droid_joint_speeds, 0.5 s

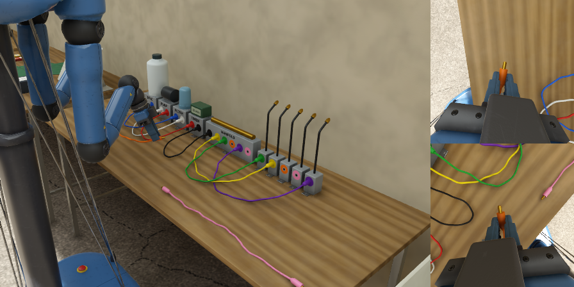R joints -37 -11 129 -25 -111 70, 360 -117 153, 29 -27 -92, -69 -73 -1, 14. L joints 36 -8 126 -14 -100 33, 331 465 152, 11 37 -92, 96 -28 0, 14. Torso joints 742. Base. Camera -427 -1394 822, 59 69 -43, 76 -65 0

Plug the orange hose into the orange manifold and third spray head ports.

[0.00, 0.00, 0.01, 0.00, 0.00, -0.01, 1.00, 0.01, 0.00, 0.01, 0.01, -0.01, -0.02, 1.00, 0.000, 0.000, 0.000, 0.000]
